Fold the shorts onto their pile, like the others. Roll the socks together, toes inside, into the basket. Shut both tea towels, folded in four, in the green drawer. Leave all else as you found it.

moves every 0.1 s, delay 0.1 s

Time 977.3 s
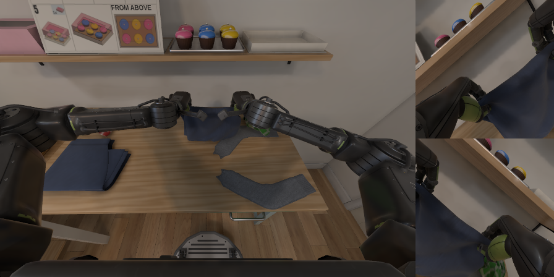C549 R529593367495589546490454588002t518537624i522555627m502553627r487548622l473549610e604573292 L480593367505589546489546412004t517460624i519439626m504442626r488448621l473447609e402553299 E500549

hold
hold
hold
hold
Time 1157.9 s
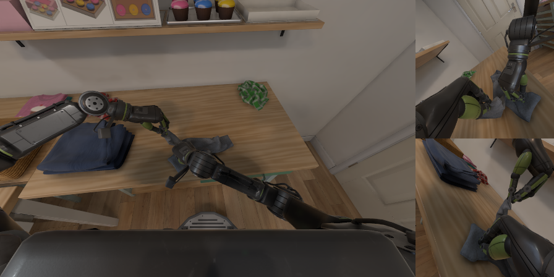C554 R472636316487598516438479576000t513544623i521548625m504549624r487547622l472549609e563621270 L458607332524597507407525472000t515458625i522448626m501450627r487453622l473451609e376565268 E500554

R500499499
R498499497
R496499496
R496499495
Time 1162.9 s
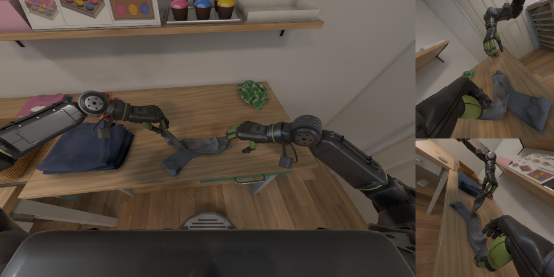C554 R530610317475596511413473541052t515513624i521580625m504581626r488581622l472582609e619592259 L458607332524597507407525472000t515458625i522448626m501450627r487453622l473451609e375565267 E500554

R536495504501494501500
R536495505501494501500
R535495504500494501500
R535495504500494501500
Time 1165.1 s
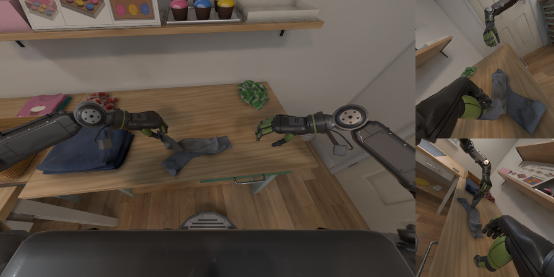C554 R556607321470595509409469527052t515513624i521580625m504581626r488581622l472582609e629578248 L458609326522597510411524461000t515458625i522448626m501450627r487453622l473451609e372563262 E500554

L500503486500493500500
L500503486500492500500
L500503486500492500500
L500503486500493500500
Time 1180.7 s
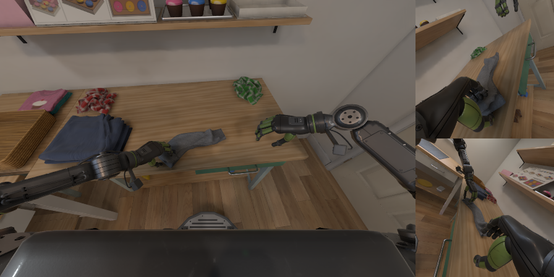C554 R556607321470595509409469527052t515513624i521580625m504581626r488581622l472582609e629578249 L455635317518596521437527427041t515481624i521425625m504425625r488425622l472423609e371571250 E500554

L502501502t500496500i500505500m500505500r500506500l500506500
L502500502t500497500i500505500m500505500r500506500l500505500
L502500502t500497500i500505500m500505500r500506500l500505500
L502500502t500497500i500505500m500505500r500506500l500505500
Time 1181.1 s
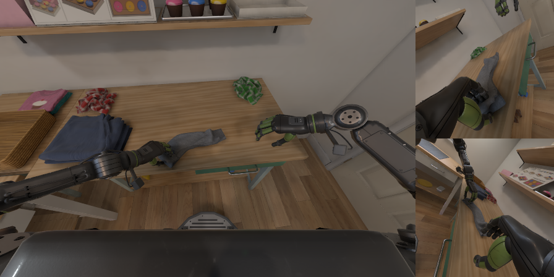C554 R556607321470595509409469527052t515513624i521580625m504581626r488581622l472582609e629578249 L455636318518596521437527427029t515476624i521432625m504432625r488433622l472431609e371572250 E500554

L502500502t500497500i500505500m500505500r500506500l500505500
L502500502t500497501i500505500m500505500r500506500l500505500
Lt500497501i500505500m500505500r500506500l500505500
L501501501t500496500i500506500m500505500r500506500l500505500
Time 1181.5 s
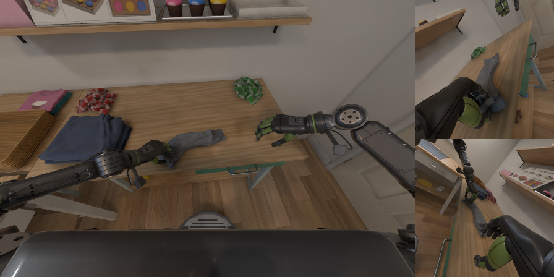C554 R556607321470595509409469527052t515513624i521580625m504581626r488581622l472582609e629578249 L456636319518596521437527427019t515473625i521439626m504439626r488440622l472437609e372573251 E500554

L502501502t500494500i500506500m500506500r500506500l500505500
L502501502t500494500i500506500m500506500r500506500l500505500
L502501501t500494500i500507500m500506500r500506499l500505500
L501501501t500493499i500507499m500506499r500506499l500505500
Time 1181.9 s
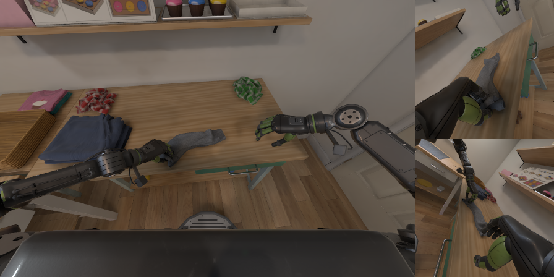C554 R556607321470595509409469527052t515513624i521580625m504581626r488581622l472582609e629578249 L457636320518596521437528427008t515468625i521445626m504445626r488448622l472444609e372574252 E500554

L501501501t500492499i500508498m500507499l500505500
Lt500496499m500507499l500505500
Lt501488496i499507497m501503498
L499501499t502474491i498514494m501507496
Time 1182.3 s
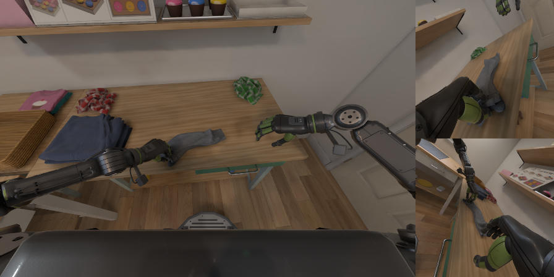C554 R556607321470595509409469527052t515513624i521580625m504581626r488581622l472582609e629578249 L458636320518596521437528427004t515469626i522449626m503449627r488452621l472450609e372575253 E500554

L499500499t504463484i497520491m501510494
L499500499t505461482i497522489
hold
hold
Li497523489
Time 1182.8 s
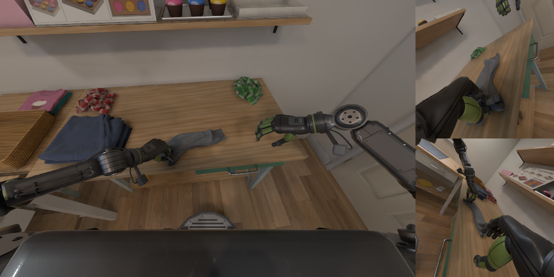C554 R556607321470595509409469527052t515513624i521580625m504581626r488581622l472582609e629578249 L458636320518596521437528427002t515465625i522448626m503449626r488452622l472451609e372575253 E500554

L500498500498500502500
L501495502495500504500
L502493503493501506500
L503492503492501507500
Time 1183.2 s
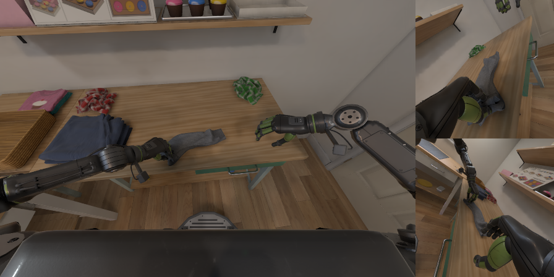C554 R556607321470595509409469527052t515513624i521580625m504581626r488581622l472582609e629578249 L458635321514598516436522426002t515465625i521447626m503449626r488452622l472451609e373574255 E500554

L504491503492501508500
L503491503492501508500
L503492503492502507500
L505495504492502508500
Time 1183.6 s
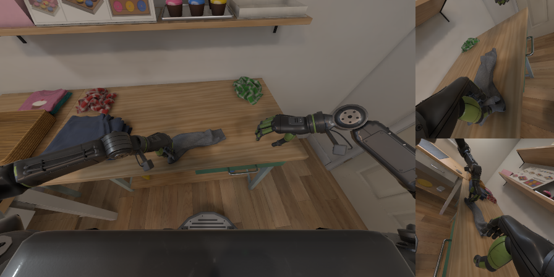C554 R556607321470595509409469527052t515513624i521580625m504581626r488581622l472582609e629578248 L459632322503600504433505426002t515465625i521448626m503449626r488452622l472451609e375574263 E500554

L505496505491502509500
L505496506491502508500
L505496506491501508500
L506497506492501509500
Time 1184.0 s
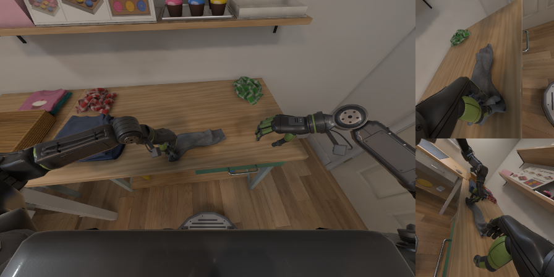C554 R556607321470595509409469527052t515513624i521580625m504581626r488581622l472582609e629578248 L461630324489599489431485429001t515465625i521448626m503449626r488452622l472451609e382575276 E500554

L506497506492502509500
L505497505491502508500
L505499505492502508500
L505501506493502508500
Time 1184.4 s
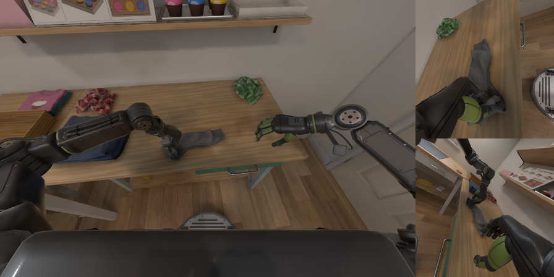C554 R556607321470595509409469527052t515513624i521580625m504581626r488581622l472582609e629578248 L463629326478595478432469433001t515465625i521448626m503449626r488452622l472451609e388575284 E500554

L505503506493502508500
L506505506492502508500
L506505506493502508500
L505504506493501508500
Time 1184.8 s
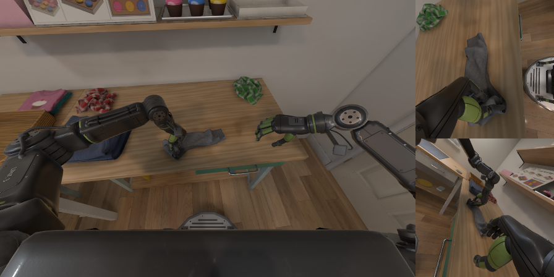C554 R556607321470595509409469527052t515513624i521580625m504581626r488581622l472582609e629578248 L465631329466589468435454440001t515465625i521448626m503449626r488452622l472451609e397576292 E500554

L505504506493501508500
L505505506493502508500
L504504504495502506500
L502501501498501503500
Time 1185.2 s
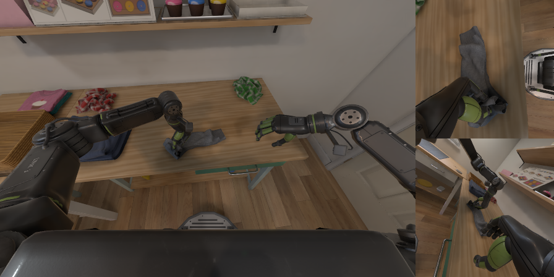C554 R556607321470595509409469527052t515513624i521580625m504581626r488581622l472582609e629578248 L467633331455580460440440447001t515465625i521448626m503449626r488452622l472451609e407576299 E500554

hold
hold
hold
hold
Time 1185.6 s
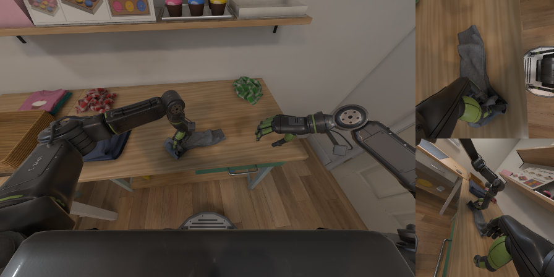C554 R556607321470595509409469527052t515513624i521580625m504581626r488581622l472582609e629578248 L467633331454579460441439448001t515465625i521448626m503449626r488452622l472451609e410576301 E500554

L499500500
hold
L499500499
L499500499
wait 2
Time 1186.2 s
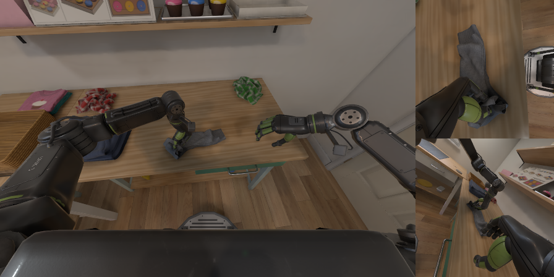C554 R556607321470595509409469527052t515513624i521580625m504581626r488581622l472582609e629578248 L467634332454579460441439448001t515465625i521448626m503449626r488452622l472451609e410576300 E500554

L501499501499501501500
L503499503498502501500
L504500503498502502500
L504500503499502502500
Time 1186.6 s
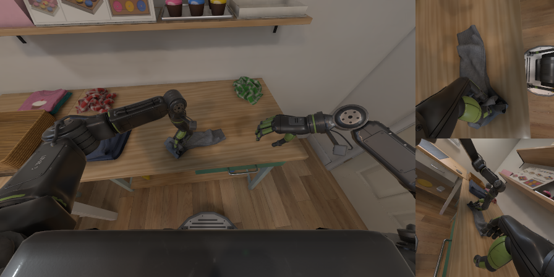C554 R556607321470595509409469527052t515513624i521580625m504581626r488581622l472582609e629578248 L468634333451577459441436450001t515465625i521448626m503449626r488452622l472451609e412576302 E500554

L505499503499503502500
L504499503499503502500
L504500503498503501500
L503500503498502501500
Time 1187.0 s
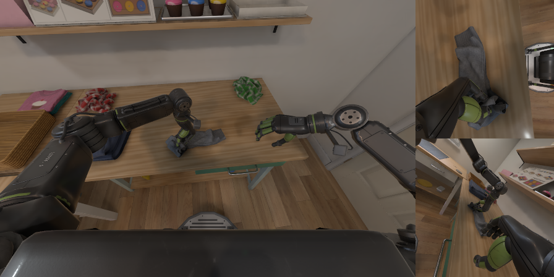C554 R556607321470595509409469527052t515513624i521580625m504581626r488581622l472582609e628578248 L470634334448575460441434453001t515465625i521448626m503449626r488452622l472451609e416575304 E500554

hold
L500499500
hold
hold
L499496498501500499500
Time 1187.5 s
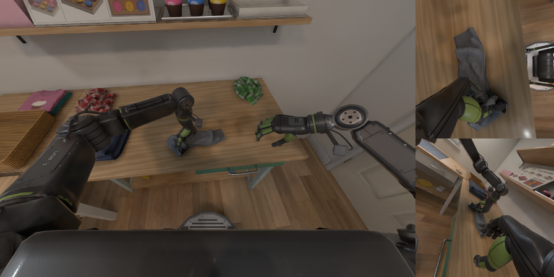C554 R556607321470595509409469527052t515513624i521580625m504581626r488581622l472582609e628578248 L471634335447574459441433455001t515465625i521448626m503449626r488452622l472451609e418575305 E500554

L498493498502500499500
L497492498502500498500
L497493498502501498500
L501495500501502499500
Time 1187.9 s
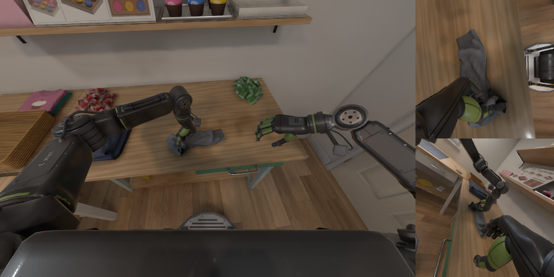C554 R556607321470595509409469527052t515513624i521580625m504581626r488581622l472582609e628578248 L470632335448576461439435454001t515465625i521448626m503449626r488452622l472451609e416575304 E500554

L504498502500502500500
L506499504500503500500
L506499504500503500500
L506499504500503500500
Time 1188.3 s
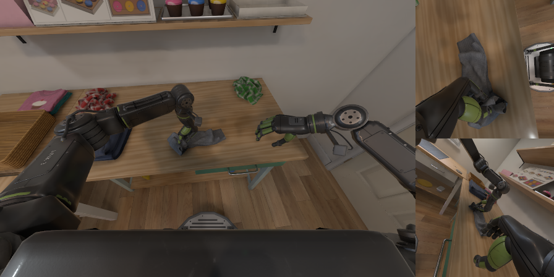C554 R556607321470595509409469527052t515513624i521580625m504581626r488581622l472582609e628578248 L473631337447577464437436456001t515465625i521448626m503449626r488452622l472451609e418574305 E500554

L505500503500503500500
L503501502501502499500
L501502500501501498500
L500502499501500498500e497499499
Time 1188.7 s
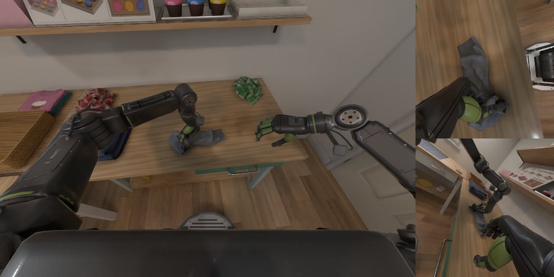C554 R556607321470595509409469527052t515513624i521580625m504581626r488581622l472582609e628578248 L474631338447577466435436458001t515465625i521448626m503449626r488452621l472451609e420574306 E500554

L499502499502500498500
L499501499
hold
hold
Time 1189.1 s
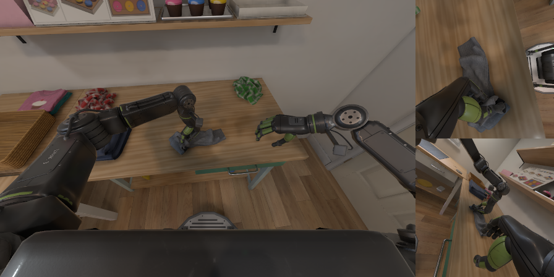C554 R556607321470595509409469527052t515513624i521580625m504581626r488581622l472582609e629578248 L475633338448579467434438457001t515465625i521448626m503449626r488452622l472451609e419574305 E500554

hold
L500499500502500496500t504465483i497522490
L500499500504500493500t502477490i499511495m501501497r499493501l499493501
L500500500505500491500t500500498i500492499m501487499r499484501l498482501
L500500500506500491500t500515500i499481500m501481500r500480501l500475500
